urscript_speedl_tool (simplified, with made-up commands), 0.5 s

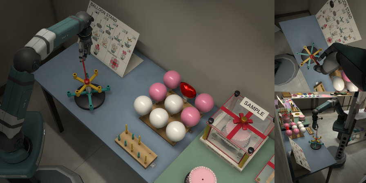R -265 1259 1095, -20 80 -57, 27 60 75, 9, tips 15 29 124, 15 64 125, 7 43 74. Base. Camera 1597, 1 82 58, 100 -1 0

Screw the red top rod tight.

speedl(in_tool([0.006, -0.004, 0.002, -0.01, -1.24, -1.64]), a=5)
rq_move(231)
set_thumb([0.000, 0.000, 0.000])
set_index([0.000, 0.000, 0.000])
set_middle([0.000, 0.000, 0.000])
set_base([0.000, 0.000, 0.000])
